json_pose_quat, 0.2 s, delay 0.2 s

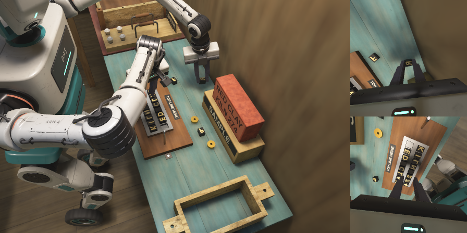R 377 12 116, -10 17 -98, -87 -49 0, 33. L 602 147 54, 15 1 -99, 99 7 15, 26. Base. Camera 437 -598 845, 4 57 -82, 100 -4 3
{"right": {"position": [0.377, 0.012, 0.116], "rotation": [0.051, -0.860, 0.501, 0.086], "gripper": 0.033}, "left": {"position": [0.602, 0.147, 0.054], "rotation": [0.051, 0.681, 0.729, 0.056], "gripper": 0.026}, "base": [0.000, 0.000, 0.000]}

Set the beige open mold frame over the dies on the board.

{"right": {"position": [0.438, -0.093, 0.141], "rotation": [0.021, -0.955, 0.291, 0.062]}, "left": {"position": [0.565, 0.096, 0.089], "rotation": [0.052, 0.906, 0.419, 0.023], "gripper": 0.000}}
